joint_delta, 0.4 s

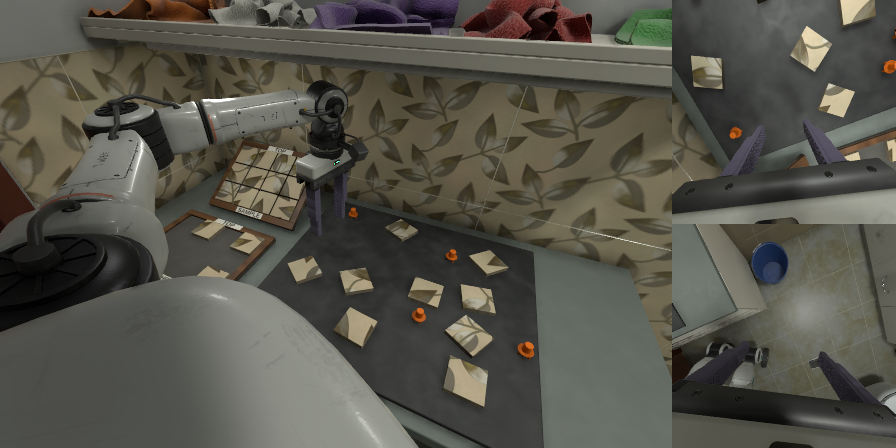R joints 135 61 -119 103 -67 97 -142, 419 -336 219, 0 0 -100, 0 -100 0, 128. L joints 83 83 -82 89 -91 91 -67, 408 533 62, 0 0 -100, -96 -29 0, 70. Torso joints 315. Base. Head 56 38. Camera 118 72 477, 44 65 -62, 83 -56 0

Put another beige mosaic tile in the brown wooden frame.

R501500501499501501500500 L543341460365495498453500 T499 B500500500
